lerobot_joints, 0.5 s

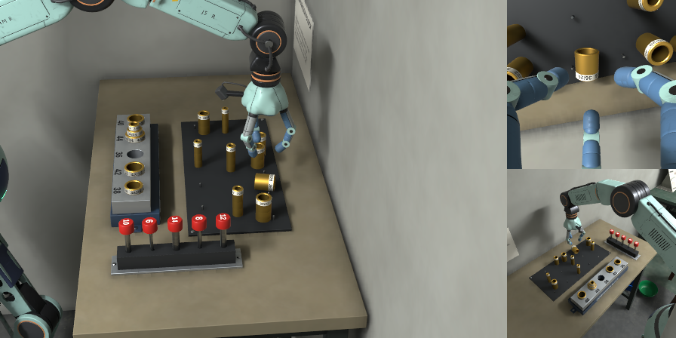R joints -18 52 57 -2 65 -50, 613 198 109, -2 0 -100, 37 93 -1, 50, tips 0 -33 147, 29 16 147, -29 16 146. Torso joints 292. Base. Camera 1002 -1280 1028, -22 81 -54, 96 27 1
{"j1.pos": -17.5, "j2.pos": 52.2, "j3.pos": 56.9, "j4.pos": -2.0, "j5.pos": 65.4, "j6.pos": -49.9, "grip.pos": 35, "thumb_x.pos": 0.0, "thumb_y.pos": -32.9, "thumb_z.pos": 146.5, "index_x.pos": 28.6, "index_y.pos": 16.5, "index_z.pos": 146.6, "middle_x.pos": -28.6, "middle_y.pos": 16.5, "middle_z.pos": 146.4, "t1.pos": 291.5, "forward.pos": 0.0, "left.pos": 0.0, "turn_left.pos": 0.0}

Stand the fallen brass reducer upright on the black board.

{"j1.pos": -16.5, "j2.pos": 59.4, "j3.pos": 45.5, "j4.pos": -1.9, "j5.pos": 68.9, "j6.pos": -49.9, "grip.pos": 35, "thumb_x.pos": 0.0, "thumb_y.pos": -32.7, "thumb_z.pos": 146.4, "index_x.pos": 28.8, "index_y.pos": 16.1, "index_z.pos": 146.5, "middle_x.pos": -28.7, "middle_y.pos": 16.1, "middle_z.pos": 146.3, "t1.pos": 291.6, "forward.pos": 0.0, "left.pos": 0.0, "turn_left.pos": 0.0}
